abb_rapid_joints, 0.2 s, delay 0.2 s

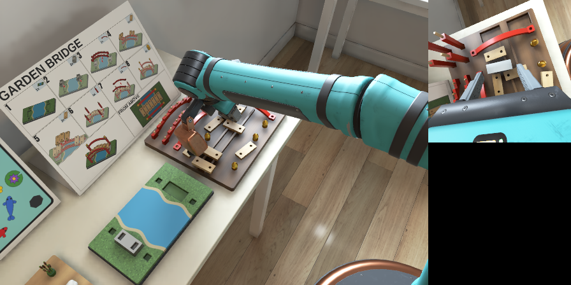R joints 20 7 103 -31 70 -80, 644 -330 71, -13 -46 -88, -95 32 -3, 73. Camera 427 311 786, 22 -58 -79, -94 -35 -1
MoveAbsJ [20.3,7.5,103.5,-30.7,69.5,-80.0], vmax, fine, tool0;
g_MoveTo 72.5;

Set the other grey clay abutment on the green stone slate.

MoveAbsJ [21.1,8.1,104.7,-31.1,67.5,-79.7], vmax, fine, tool0;
